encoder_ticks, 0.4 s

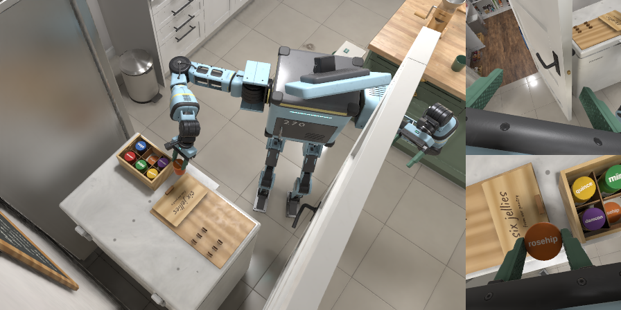R joints 110 104 -97 129 -112 79 61, 332 -522 1038, 33 -22 -92, -55 -84 0, 49. L joints 22 62 59 141 -65 95 -15, 268 338 1285, 67 -55 -50, -74 -54 -39, 110. Torso joints 495. Base. Camera 1090 -185 2589, -48 -6 -88, -17 98 2
3295,3229,942,3519,774,2943,2741,49,2302,2750,2717,3648,1305,3125,1877,110,495,0,0,2048

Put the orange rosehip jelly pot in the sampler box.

3291,3362,963,3413,843,2873,2469,40,2304,2753,2719,3647,1308,3125,1878,110,494,0,0,2048
